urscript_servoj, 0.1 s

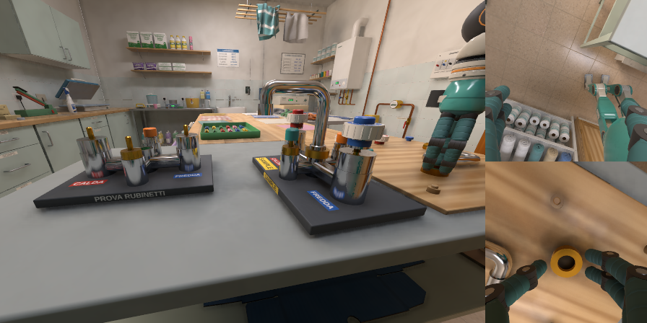R joints 123 136 -118 117 -85 78 84, 265 -546 894, 0 3 -100, -16 99 3, 45, tips 0 -32 146, 12 30 147, -12 30 146. L joints 100 118 -49 124 -56 106 -51, 301 380 1117, 0 0 -100, 0 -100 0, 126, tips 0 75 145, 12 -74 147, -12 -74 147. Torso joints 433. Base. Head -30 20. Camera 184 -46 1009, 81 -47 -34, -50 -87 0
servoj([2.1543, 2.3686, -2.0680, 2.0338, -1.4867, 1.3632, 1.4644]) # right
rq_move(164) # right
set_thumb([0.000, -0.032, 0.146]) # right
set_index([0.012, 0.030, 0.147]) # right
set_middle([-0.012, 0.030, 0.146]) # right
servoj([1.7384, 2.0534, -0.8470, 2.1580, -0.9691, 1.8436, -0.8893]) # left
rq_move(0) # left
set_thumb([0.000, 0.075, 0.145]) # left
set_index([0.012, -0.074, 0.147]) # left
set_middle([-0.012, -0.074, 0.147]) # left
set_torso([0.433])
set_base([0.000, 0.000, 0.0000])
set_head([-0.5231, 0.3488])

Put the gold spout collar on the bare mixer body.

servoj([2.1480, 2.3622, -2.0886, 2.0332, -1.4946, 1.3352, 1.4672]) # right
set_index([0.012, 0.031, 0.147]) # right
set_middle([-0.012, 0.031, 0.147]) # right
servoj([1.7368, 2.0532, -0.8488, 2.1584, -0.9702, 1.8421, -0.8899]) # left
